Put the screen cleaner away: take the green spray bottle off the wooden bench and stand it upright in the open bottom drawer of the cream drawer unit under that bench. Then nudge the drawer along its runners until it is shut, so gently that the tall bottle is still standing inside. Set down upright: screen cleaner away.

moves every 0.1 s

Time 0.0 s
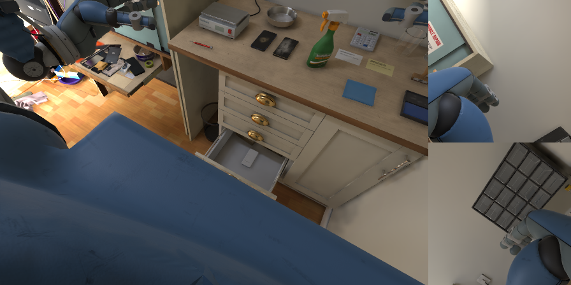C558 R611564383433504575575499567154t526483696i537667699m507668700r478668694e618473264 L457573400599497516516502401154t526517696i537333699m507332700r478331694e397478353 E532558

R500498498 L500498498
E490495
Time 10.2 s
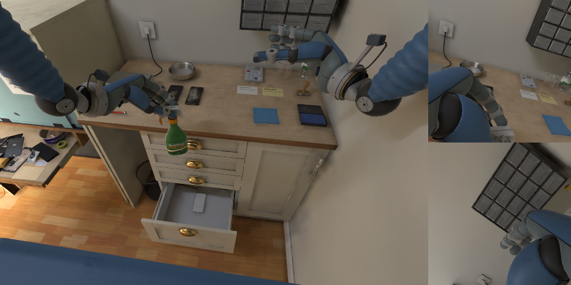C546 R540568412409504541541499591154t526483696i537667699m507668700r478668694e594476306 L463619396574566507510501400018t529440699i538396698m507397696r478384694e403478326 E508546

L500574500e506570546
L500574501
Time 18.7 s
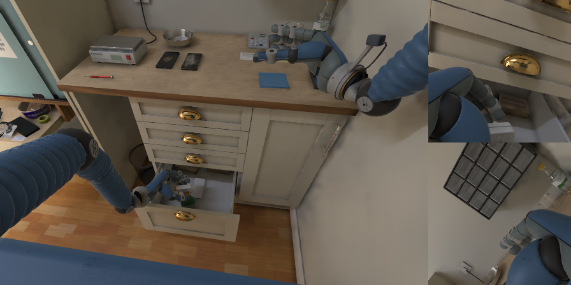C546 R540568412409504541541499591154t526483696i537667699m507668700r478668694e594477306 L463744399574567507509500400067t527468698i537375700m507376699r478371694e414600336 E508546

Li500506500m500505500r500506500
Li500506500m500505500r500506500
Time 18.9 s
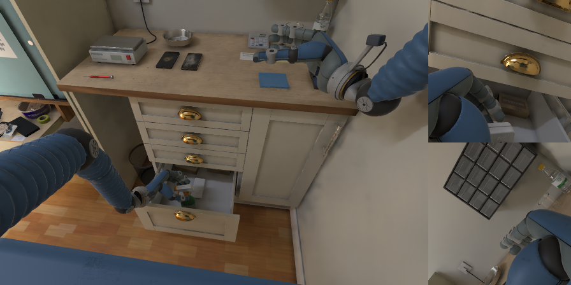C546 R540568412409504541541499591154t526483696i537667699m507668700r478668694e594477306 L463744399574567507509500400063t527469698i537380700m507379699r478375694e414600336 E508546

Lr500506500
Lr500506500
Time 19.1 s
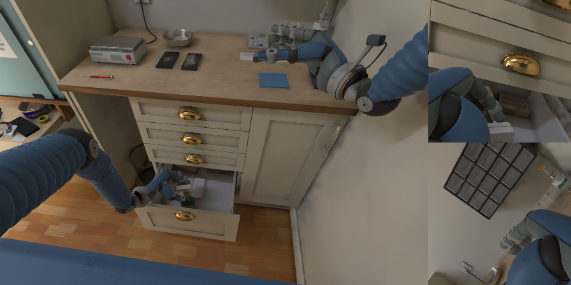C546 R540568412409504541541499591154t526483696i537667699m507668700r478668694e594477306 L463744399574567507509500400061t527469698i537382700m507381699r478378694e414600336 E508546

hold
hold
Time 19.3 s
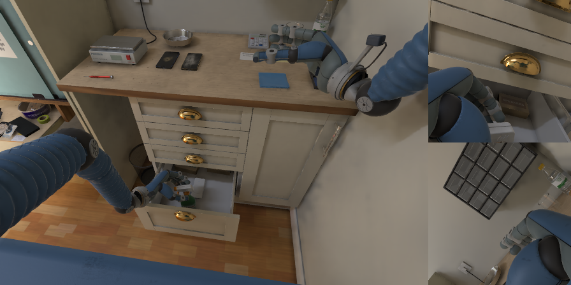C546 R540568412409504541541499591154t526483696i537667699m507668700r478668694e594477306 L463744399574567507509500400061t527469698i537382700m507382699r478381694e414600336 E508546

L500488500
L500476500
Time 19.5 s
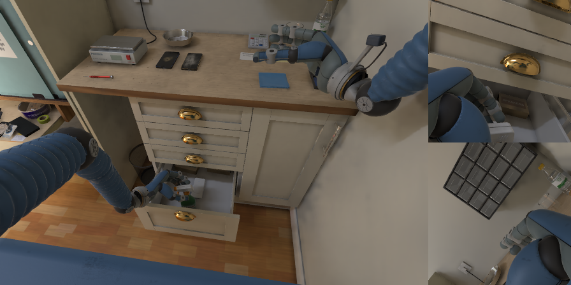C546 R540568412409504541541499591154t526483696i537667699m507668700r478668694e594477306 L463743399574567507509500400061t527469698i537382700m507382699r478381694e414599336 E508546

L500460500
L500449500
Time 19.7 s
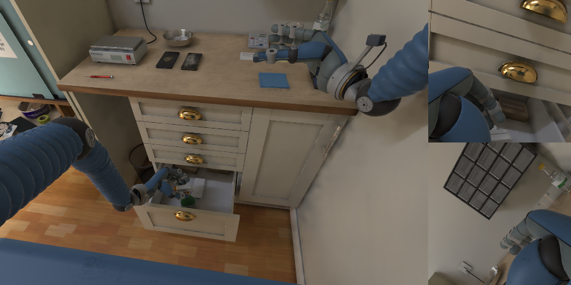C546 R540568412409504541541499591154t526483696i537667699m507668700r478668694e594477306 L463737399573567508510501401061t527469698i537382700m507382699r478381694e413594339 E508546

L500442499
L500439497499500499500e494442520
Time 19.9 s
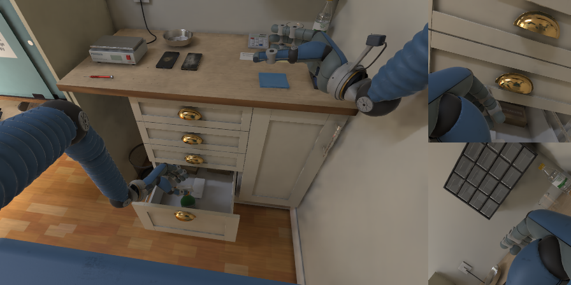C546 R540568412409504541541499591154t526483696i537667699m507668700r478668694e594477306 L462730399573568509511501401061t527469698i537382700m507382699r478381694e412585343 E508546

L497443483499497498500e490448515
L493452467500492497500e486460509
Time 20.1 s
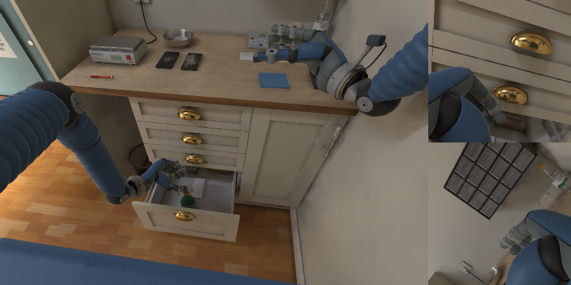C546 R540568412409504541541499591154t526483696i537667699m507668700r478668694e594477306 L462719397573568510513501401061t527468698i537382700m507382699r478381694e411575346 E508546

L487468447501485495500e480483501
L484483433502480494500
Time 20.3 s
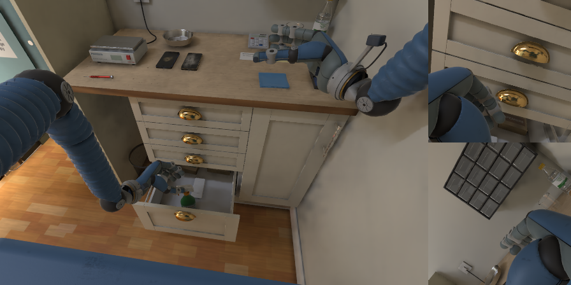C546 R540568412409504541541499591154t526483696i537667699m507668700r478668694e594477306 L460713389572567518522502403061t527468698i537382700m507382699r478381694e408568347 E508546

L483493425502478493500
L481498422502477493500
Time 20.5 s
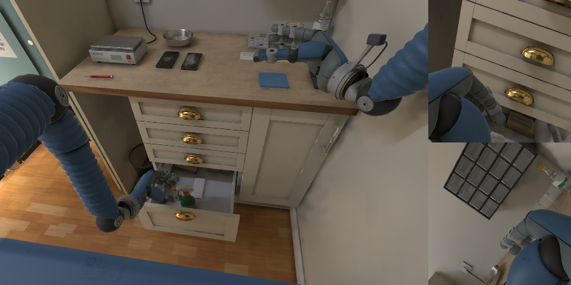C546 R540568412409504541541499591154t526483696i537667699m507668700r478668694e594476306 L457712378570565528535503406061t527469698i537382700m507382699r478381694e405571346 E508546

L482499421502477492500
L481501421502476493500
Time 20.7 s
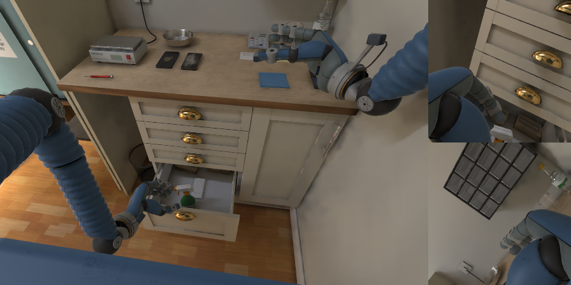C546 R540568412409504541541499591154t526483696i537667699m507668700r478668694e594476306 L454712367568563539548503412061t527469698i537382700m507382699r478381694e401577344 E508546

L482507425502477493500
L484514433502479494500
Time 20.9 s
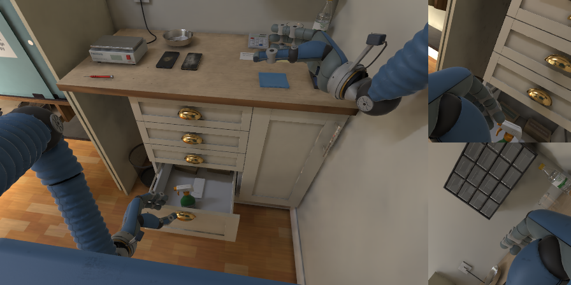C546 R540568413409504541541499591154t526483696i537667699m507668700r478668694e594477307 L451713356563561548559502419061t527469698i537382700m507382699r478381694e398586340 E508546

L489527453501485495500
L494538474
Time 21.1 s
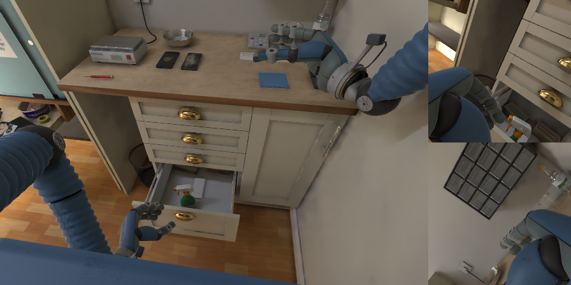C546 R540568413409504541541499591154t526483696i537667699m507668700r478668694e594477307 L449717349560559554566502425061t527469698i537382700m507382699r478381694e397596335 E508546

L498546491500497497500
L499549499
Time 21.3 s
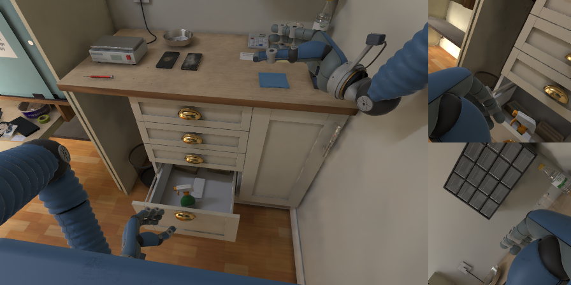C546 R540568413409504541541499591154t526483696i537667699m507668700r478668694e594477307 L448725348561557556567501426061t527469698i537382700m507382699r478381694e398603331 E508546

L499548502
L500544504
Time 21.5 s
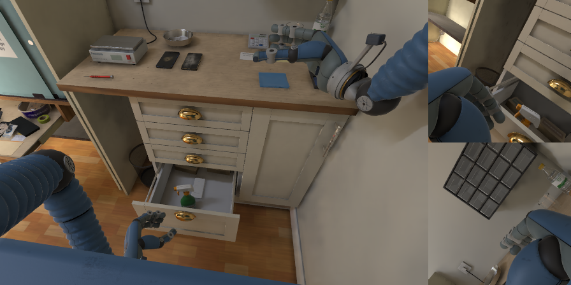C546 R540568413409504541541499591154t526483696i537667699m507668700r478668694e594477307 L448733349561556555567500426061t527469698i537382700m507382699r478381694e400609327 E508546

L501534509
L502522514
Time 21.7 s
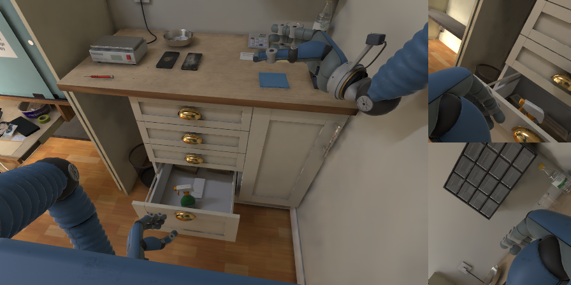C546 R540568413409504541541499591154t526483696i537667699m507668700r478668694e594477307 L448737350562556555567500426061t527469698i537382700m507382699r478381694e402613325 E508546

L503510516
L503503517
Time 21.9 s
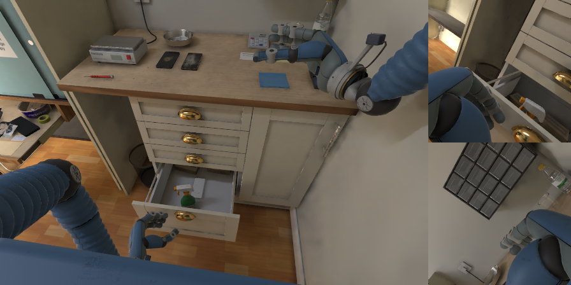C546 R540568413409504541541499591154t526483696i537667699m507668700r478668694e594477307 L449740352562556555567500426061t527469698i537382700m507382699r478381694e403614324 E508546

L503500519499499502500
L503499523
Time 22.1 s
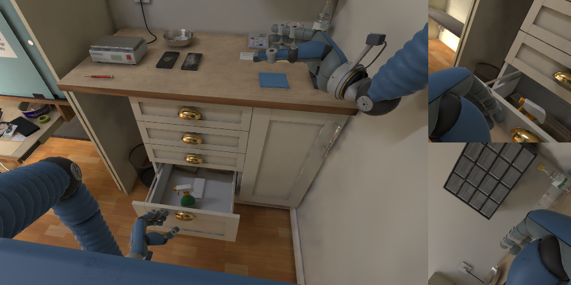C546 R540568413409504541541499591154t526483696i537667699m507668700r478668694e594477307 L449741356561557555567500426060t527469698i537384699m507382699r478381694e403613325 E508546

L505498529500498501500
L507498536500498501500
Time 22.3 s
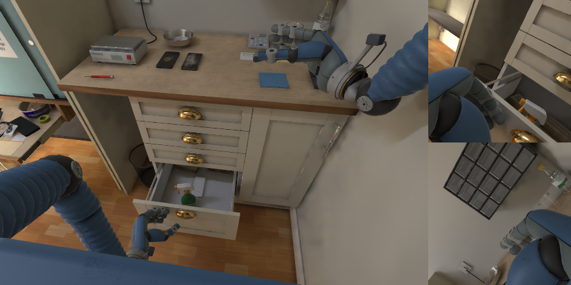C546 R540568413409504541541499591154t526483696i537667699m507668700r478668694e594477307 L450741360560557556568500427059t527469698i537386699m507382699r478381694e404612326 E508546

L508498541500497501500i500495501
L508498542i500494501
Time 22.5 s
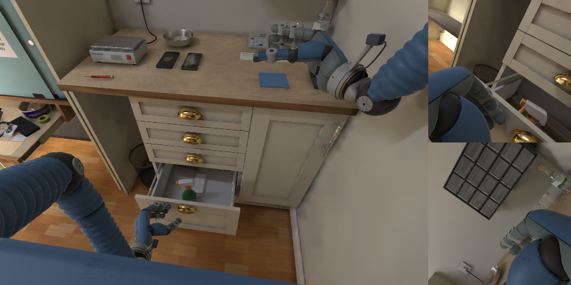C546 R540568413409504541541499591154t526483696i537667699m507668700r478668694e594477307 L450741364559557557569500428059t527469698i537386699m507382699r478381694e405611327 E508546

L508498541500497500500i500493501
L507498541
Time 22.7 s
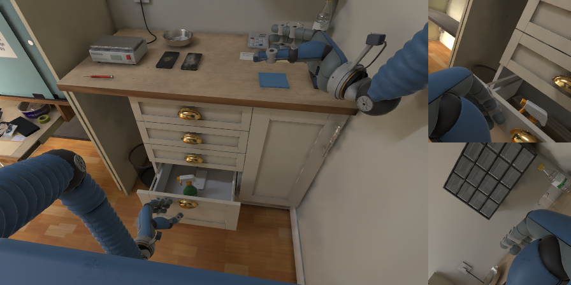C546 R540568413409504541541499591154t526483696i537667699m507668700r478668694e594477307 L452741372558557558570500429059t527468698i537385699m507382699r478381694e406610328 E508546

L507498541499497500500i501493501
L507497541499497501500i501493501
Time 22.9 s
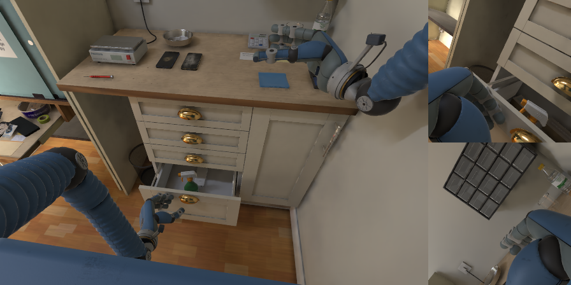C546 R540568413409504541541499591154t526483696i537667699m507668700r478668694e594477307 L453741379558557558571500430059t527468698i537385699m507382699r478381694e407609329 E508546

L507497541499497501500i501492501
L507497541500497501500
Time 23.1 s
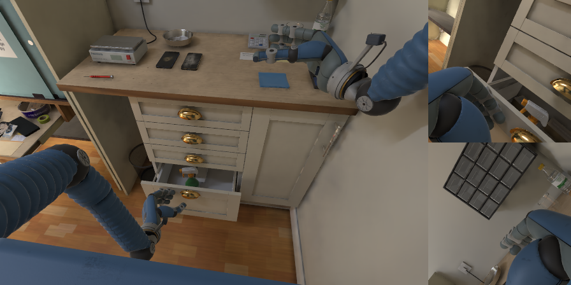C546 R540568413409504541541499591154t526483696i537667699m507668700r478668694e594477307 L454741385557557559572500431060t527468698i537384699m507382699r478381694e408608330 E508546

L507497541500497501500
L507497541500496501500i500493501
